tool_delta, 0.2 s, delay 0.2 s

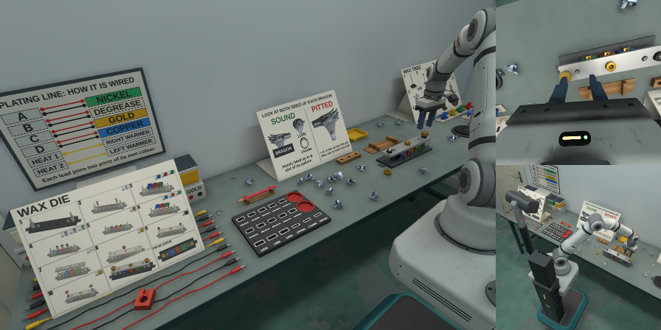R 720 541 1096, 0 100 0, -93 0 -36, 42. Base. Camera 670, -5 53 85, 100 9 0

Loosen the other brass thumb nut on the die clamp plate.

R489467526501499550500 B500500500
